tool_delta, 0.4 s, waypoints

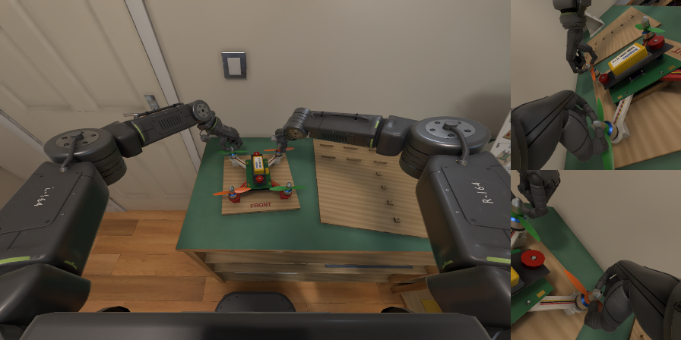R 99 474 513, 1 100 -2, -23 2 97, 10, tips 12 23 91, 15 55 92, 5 36 57, -8 33 51, -18 33 46. L -93 473 503, -1 100 0, -95 -1 -32, 5, tips 15 -26 90, 15 -51 92, 6 -37 53, -8 -34 48, -18 -34 43. Base. Head 0 50. Camera 566, 0 77 64, 100 0 0

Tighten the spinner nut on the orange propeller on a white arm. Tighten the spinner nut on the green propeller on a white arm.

R500504499498499403501t501500500i500502500m500500505r500500502l500499502 L499502501500500436505t499504500i499496499m500501500r500500501l500500500 B500500500
